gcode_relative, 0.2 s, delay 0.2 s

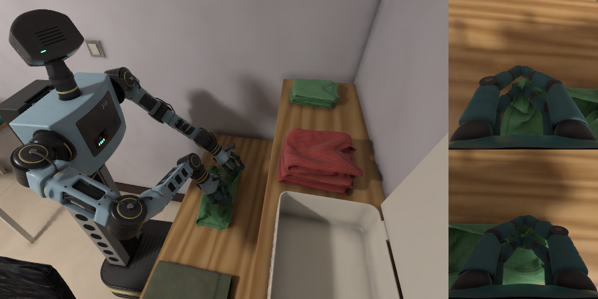R 528 -8 92, 58 -2 -82, -4 -100 0, 0, tips 18 -1 131, 19 8 133, -19 9 132, -19 -7 133. L 559 188 64, 71 -6 -70, -5 -100 4, 0, tips 19 2 131, 19 -7 133, -19 -11 131, -19 5 132. Base. Camera 661 -608 921, -15 72 -67, 99 16 -5

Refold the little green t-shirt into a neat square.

T1 G91 G1 X-6.1 Y-0.2 Z-6.5 A0.1 B0.0 C-0.7 S0.0
T2 G91 G1 X-3.4 Y0.3 Z-2.8 A-0.2 B-0.7 C0.2 S0.1
